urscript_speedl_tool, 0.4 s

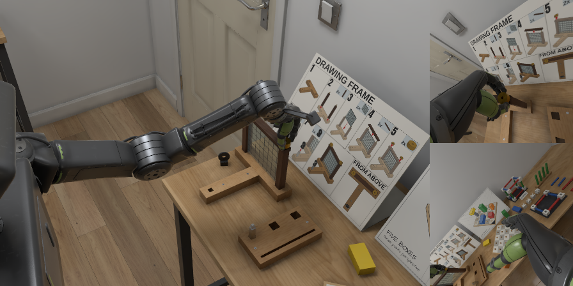R 167 703 341, 17 37 91, 92 27 -28, 96, tips 15 -12 123, 21 106 124, 4 106 125, -13 107 122, -28 104 102. L 171 853 938, 0 100 0, -50 0 -87, 22, tips 15 -27 124, 23 -63 125, 6 -65 125, -10 -43 56, -22 -42 51. Base. Camera 1052, -1 68 74, 100 1 0

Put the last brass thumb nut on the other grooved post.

speedl(in_tool([0.000, 0.000, 0.000, 0.00, 0.00, 0.00]), a=5) # right
rq_move(0) # right
set_thumb([0.000, 0.000, 0.000]) # right
set_index([0.000, 0.000, 0.000]) # right
set_middle([0.000, 0.000, 0.000]) # right
set_ring([0.000, 0.000, 0.000]) # right
set_little([0.000, 0.000, 0.000]) # right
speedl(in_tool([-0.005, 0.001, 0.000, 0.01, -0.01, 1.36]), a=5) # left
rq_move(235) # left
set_thumb([0.002, -0.008, -0.005]) # left
set_index([0.000, 0.005, -0.001]) # left
set_middle([0.000, 0.005, -0.003]) # left
set_ring([0.000, 0.000, 0.000]) # left
set_little([0.000, 0.000, 0.000]) # left
set_base([0.000, 0.000, 0.000])
